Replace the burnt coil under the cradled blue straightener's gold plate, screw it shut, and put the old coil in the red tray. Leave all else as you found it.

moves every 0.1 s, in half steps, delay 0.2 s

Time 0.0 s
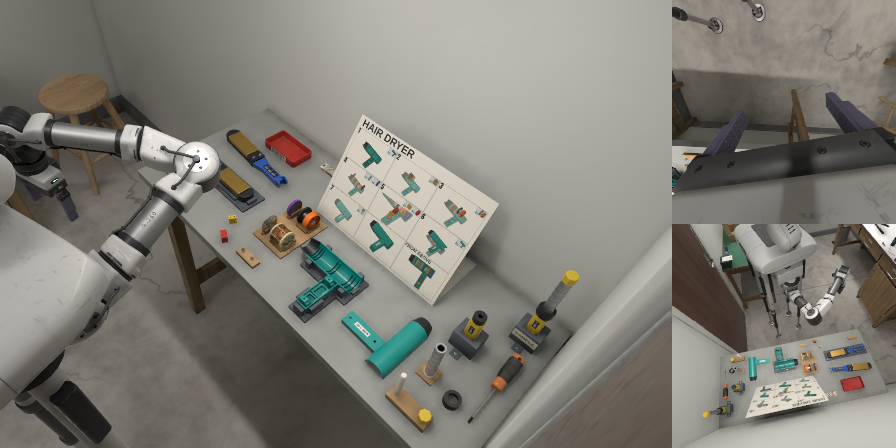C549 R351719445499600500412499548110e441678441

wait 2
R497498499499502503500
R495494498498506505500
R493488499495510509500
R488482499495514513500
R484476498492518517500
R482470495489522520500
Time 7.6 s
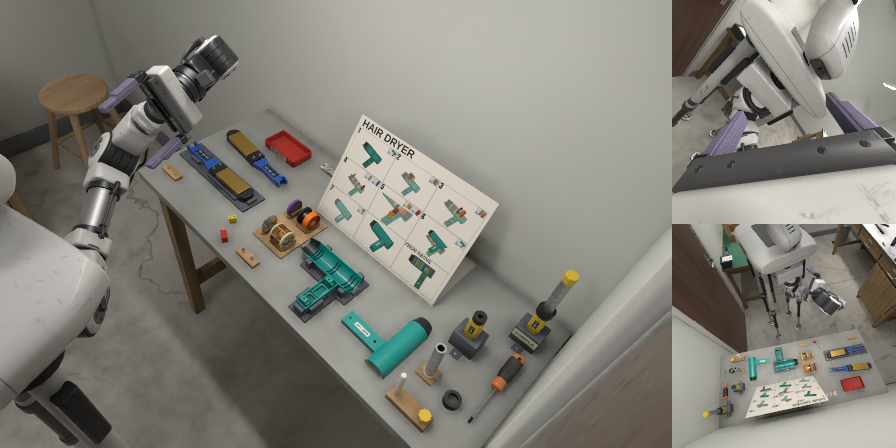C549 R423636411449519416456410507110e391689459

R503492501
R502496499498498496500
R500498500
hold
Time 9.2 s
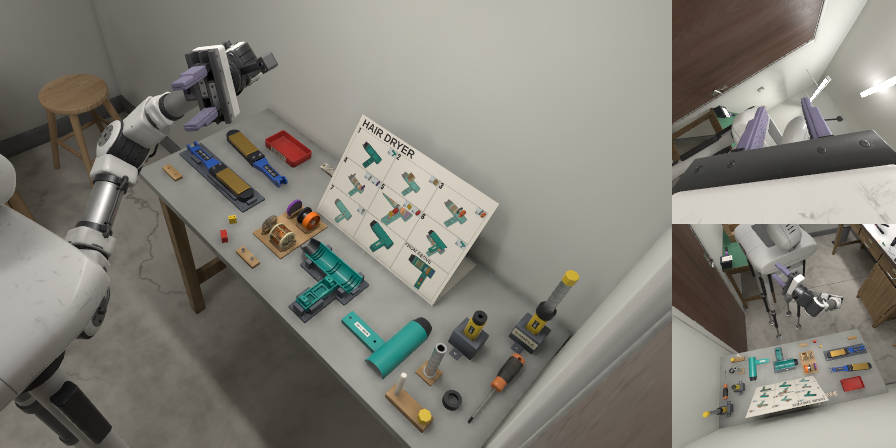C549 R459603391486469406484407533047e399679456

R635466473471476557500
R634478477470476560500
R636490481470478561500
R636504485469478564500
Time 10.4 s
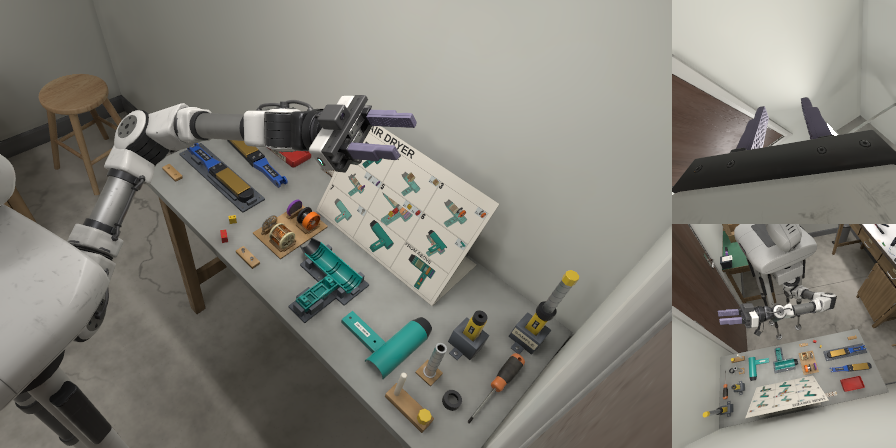C549 R535606383577461449544474586047e414666449

R574624500432474578500
R556632499421468577500e570536475
R540636497414464573500e553510472
R523632497411458566500e547508473
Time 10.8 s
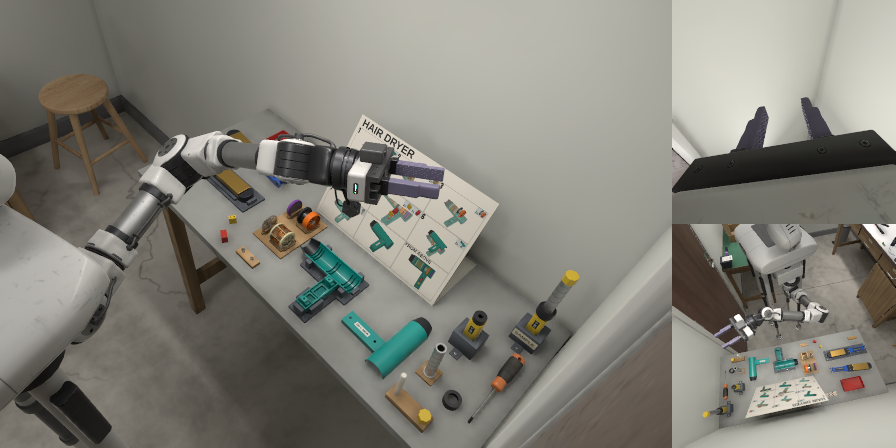C549 R551629383596491474527532591047e432679447

R506628495412452559500e552516468
R495616494413450550500
R485604491416448542500
R480594489421446533500
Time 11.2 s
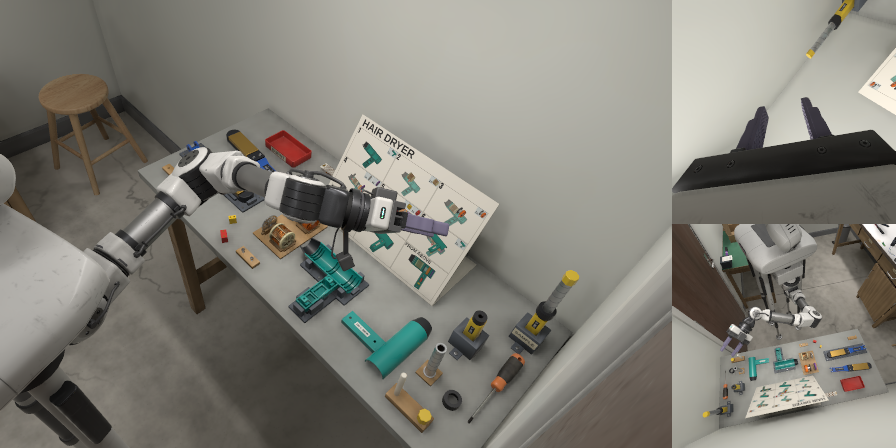C549 R555655382597525498480581555047e442683441

R475586487424444527500
R471580489427440522500e540536471
R465574491429436518500
R463570490431434513500
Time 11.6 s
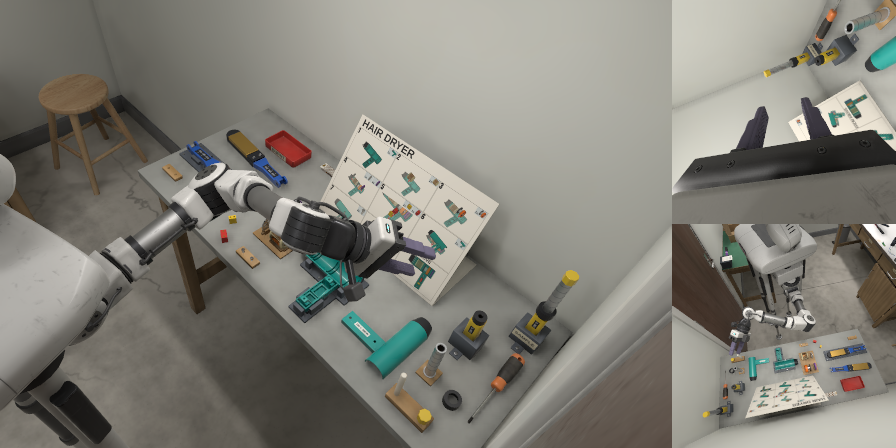C549 R551674380587548513452588494047e451688436

R462564488434430510500e520506480
R461556487436428504500e504470489
R461548487438426499500e488438499
R460542485438424495500e484430498
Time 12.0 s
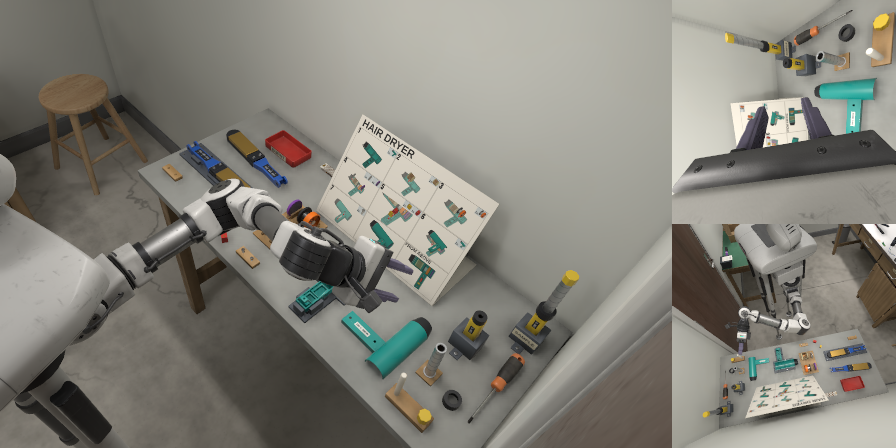C549 R543687378574563524463567436047e457694431

R464538483439424490500e484432494
R467534480439422486500e489442490
R471528478442424482500e499466487
R478520479451438483500e501474487
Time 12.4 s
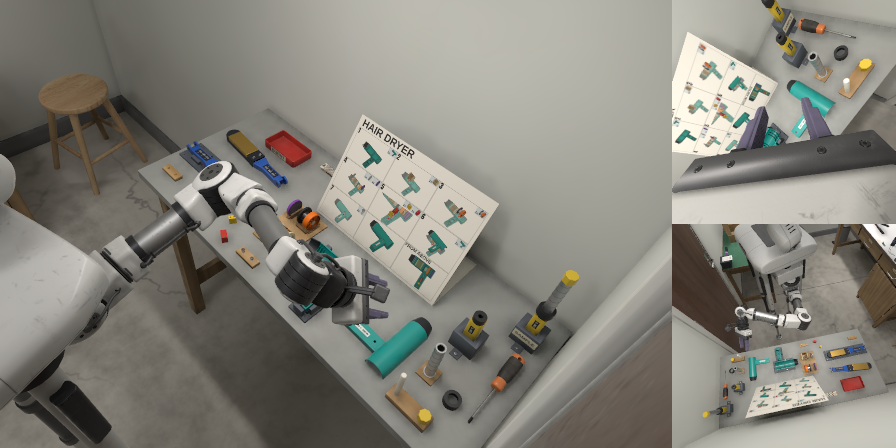C549 R536696375563571531509534406047e455681430

R486514482461454487500e500484491
R493508490479474492500
R498504495
hold
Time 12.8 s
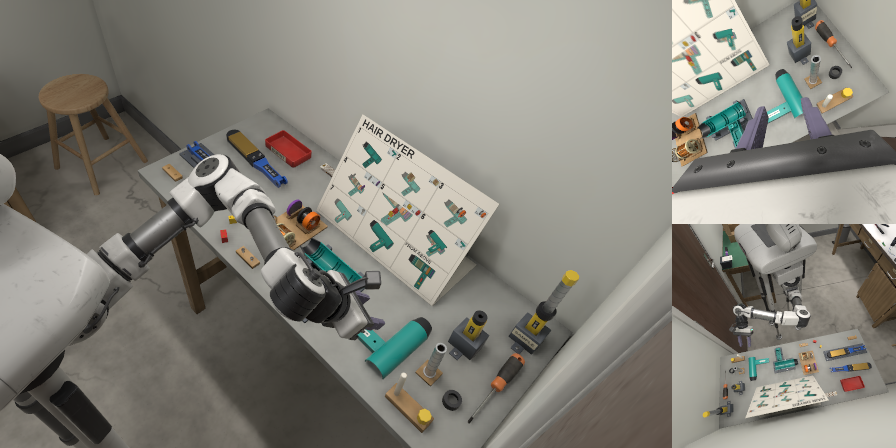C549 R532700371558574533548501412047e454675428

R500502500
hold
R500500500498500501500
hold
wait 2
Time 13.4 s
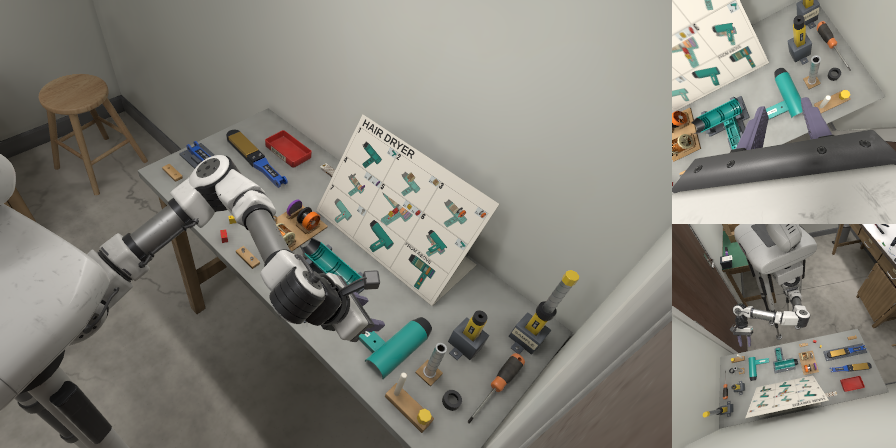C549 R532700370558574533549500413047e455675428

B501498500
B505492500
B510484500
B515475500
B520467500
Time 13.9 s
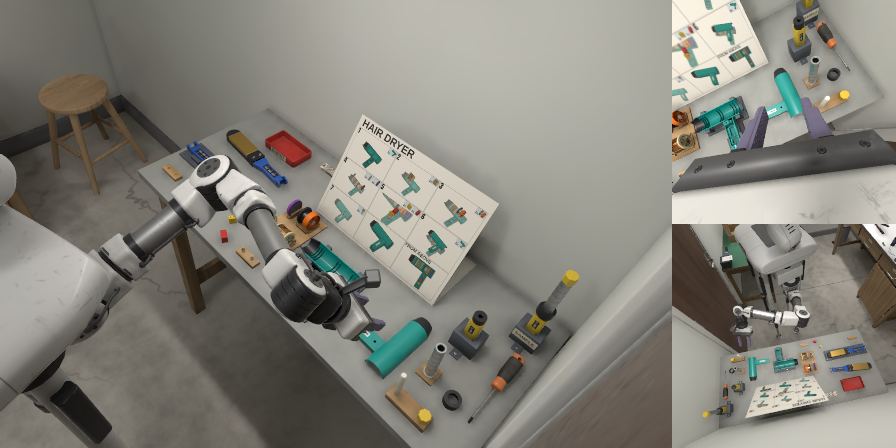C549 R532700370558574533549500413047e456676428

B523462500
B525459500
B524460501
R500500500 B523462501
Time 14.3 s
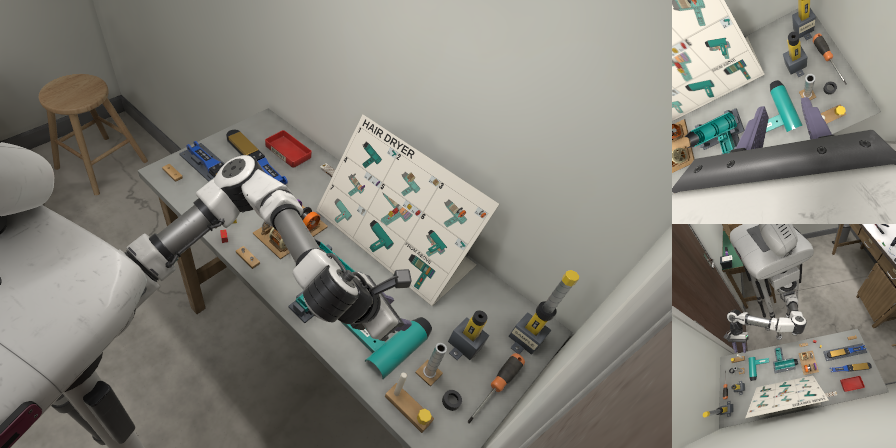C549 R547700371558575533549500413047e470675428

B520466500
B517471500
B512479500
B507489500
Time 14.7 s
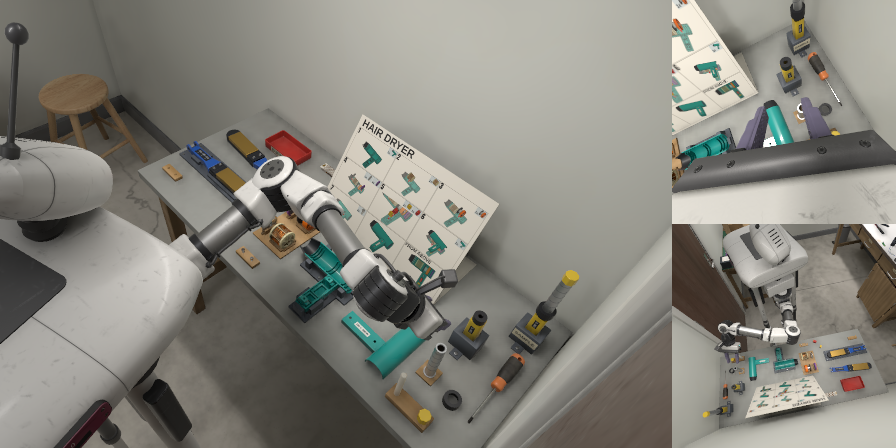C549 R565700372558575533550500413047e487676429

hold
hold
hold
hold
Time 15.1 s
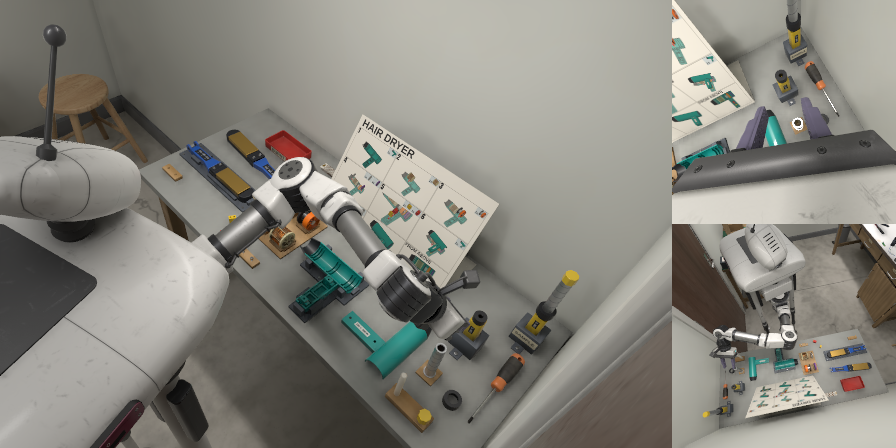C549 R572700372558575533550500413047e494676429

hold
R513506499496498502511
R528514499493494503500
R555526500488488508500
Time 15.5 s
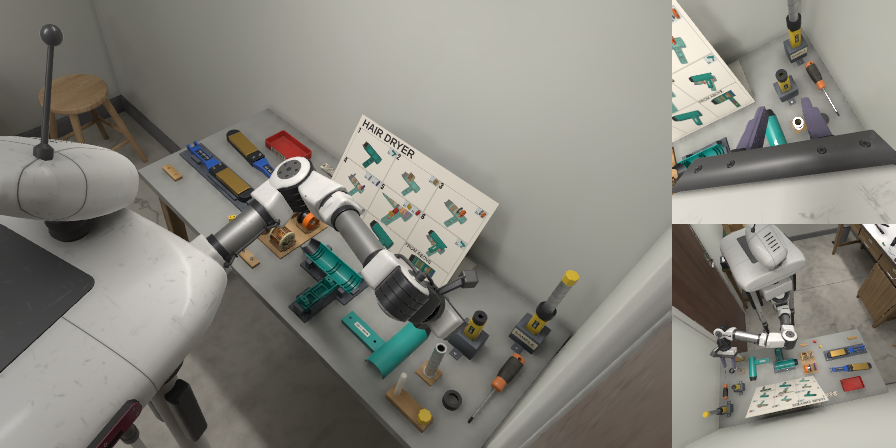C549 R571700372558575533550500413047e494676429

R574536500483484512500
R589542498480482513500
R592546496478480514500
R592546496480480513500
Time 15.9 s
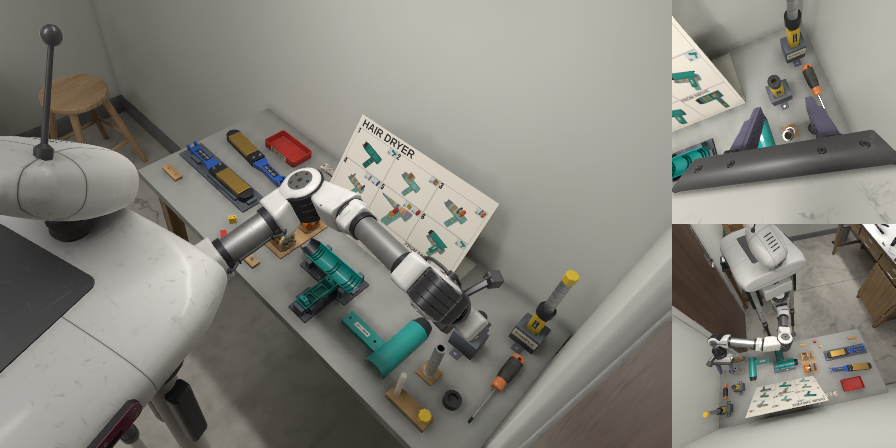C549 R583706372550581530557495418058e499679425

R589548498482480513500
R574550500487484510500
R559554500492490506500
R544558500496496502500
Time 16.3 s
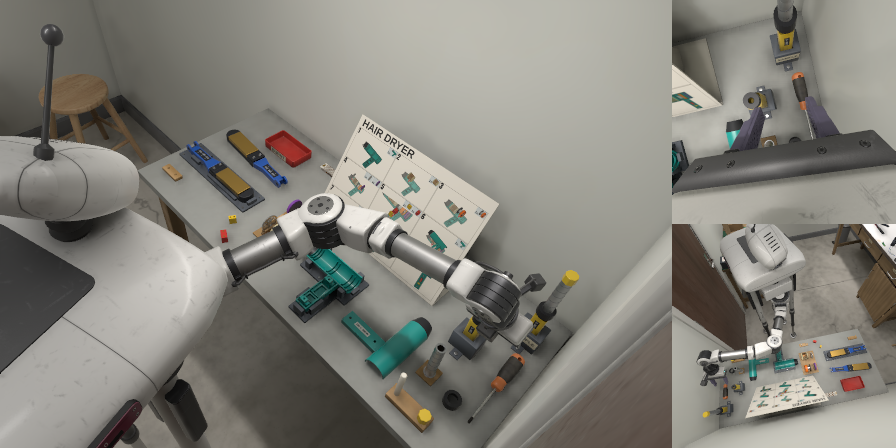C549 R601715372538589525569490428058e509684413

R531562501
R527560501
R523556503
R519544503
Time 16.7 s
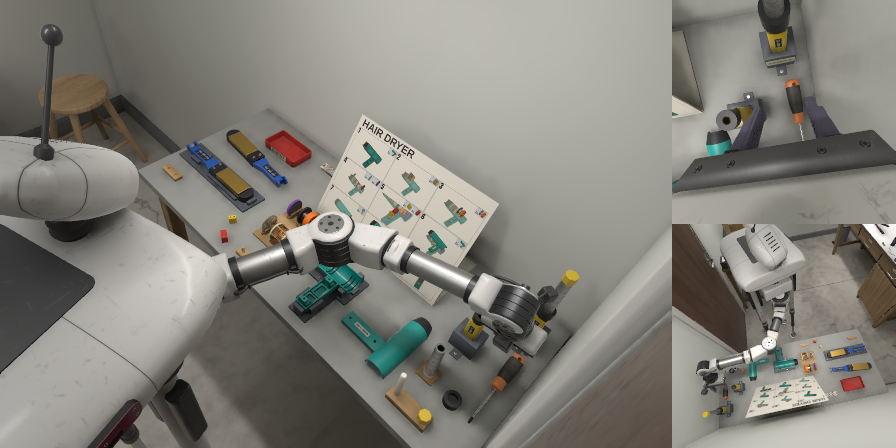C549 R609727372536590524571490430058e513690406

R513530501
R507514501
R502506499
R500502500
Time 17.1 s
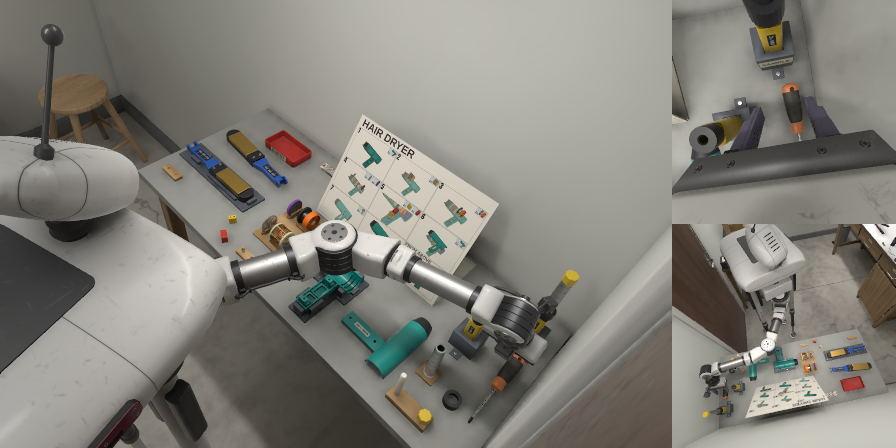C549 R612734373536590524571490430058e514694404

hold
R500502500
hold
hold
hold
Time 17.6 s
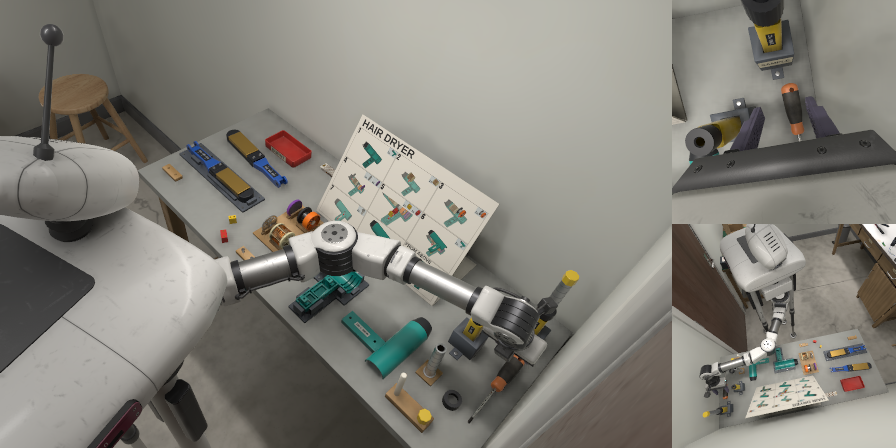C549 R612735373536590524571490430058e514695404

R502508499497500503500
R503520497494500505500
R508540492491500509500
R509554491490502511500
R508564492490502511500
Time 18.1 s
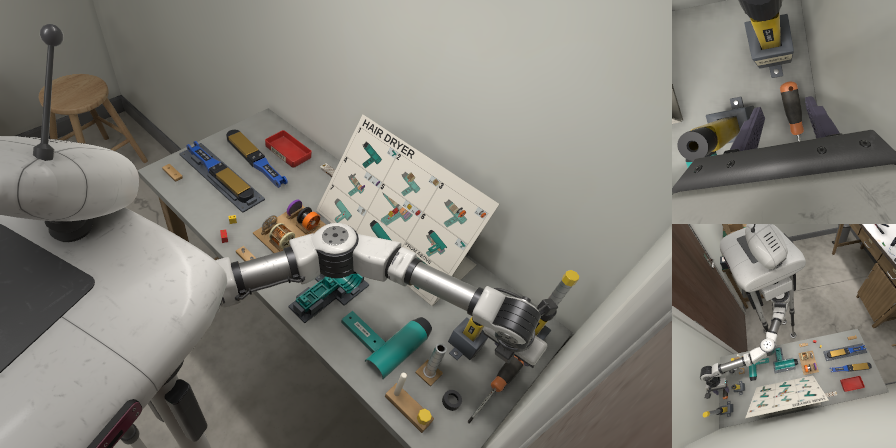C549 R613738372534592521571489430058e515696404

R505566496
R502556499496500502500
R502542499
R500526500
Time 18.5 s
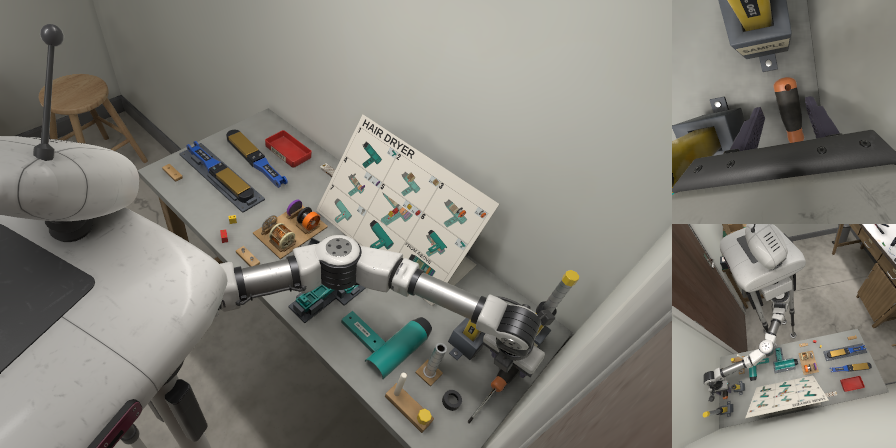C549 R614750371529594516571490430058e516702401

R500514500
R500506500
R500506500501500502492
hold
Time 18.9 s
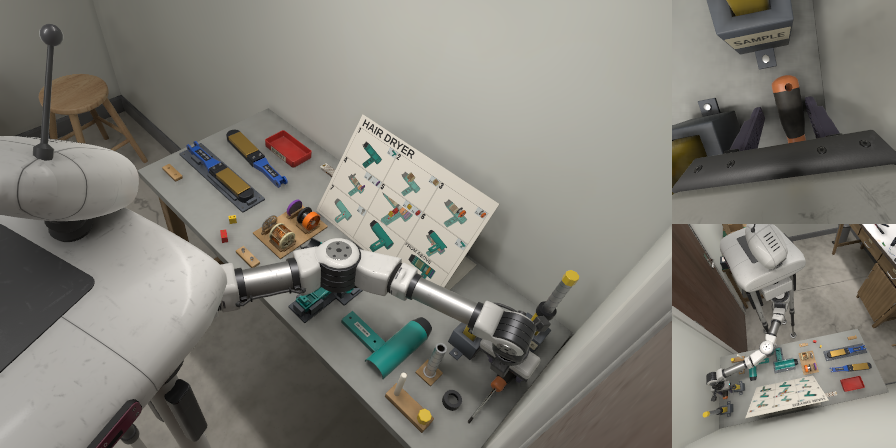C549 R614754371529594515571489430058e516705401

hold
R502504499497500499492
R502504499497500499492
R500504500499500498492
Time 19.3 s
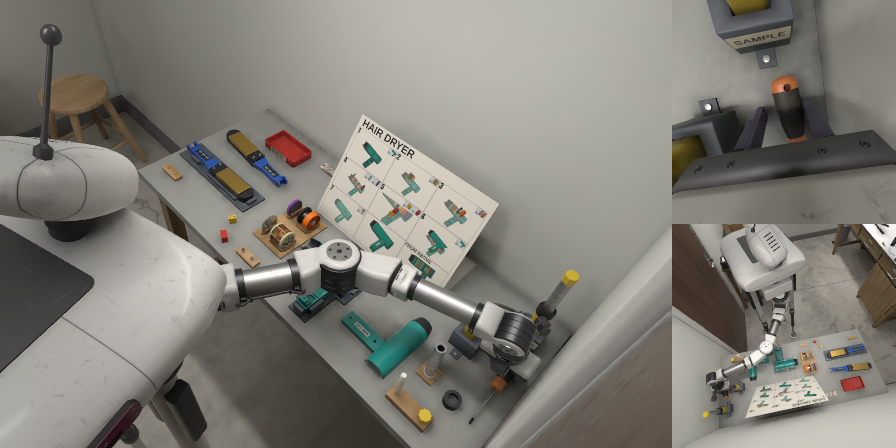C549 R614755371528595516571490430046e516705400

R500502500500500500492
R500502500500500500492
hold
hold
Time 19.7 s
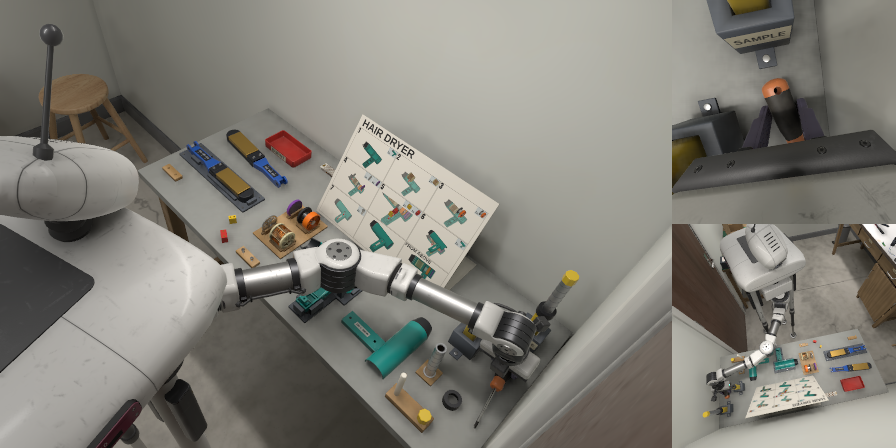C549 R614755371528595515571490430036e516705401

R502502499500500500492
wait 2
R500496500
R500486500
R497466499
R493446499
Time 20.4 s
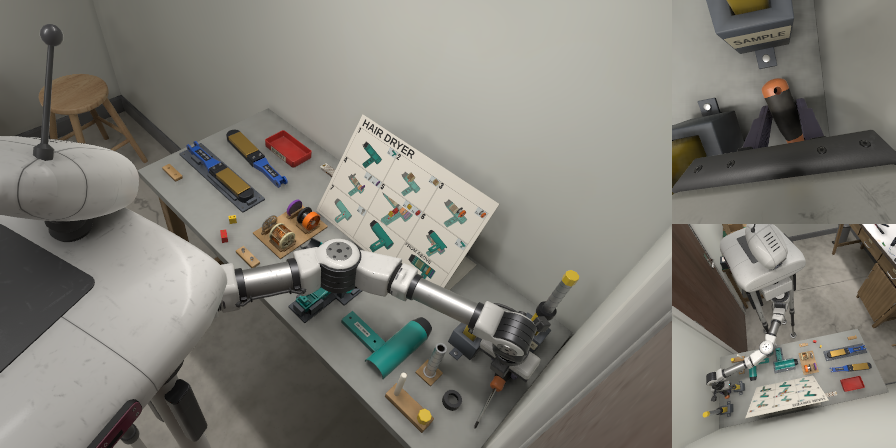C549 R614755371529595515571490430036e516705401

R486430493
R478418490e495466509
R471408484e496464506
R467404484e494458507
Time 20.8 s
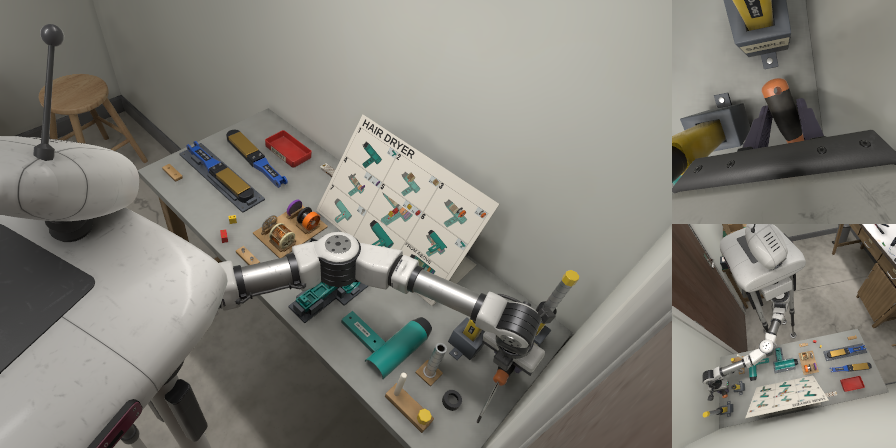C549 R612744370529595515571490430036e516700401

R455406483
R444408488
R427420498498496501500
R413436510499490503500
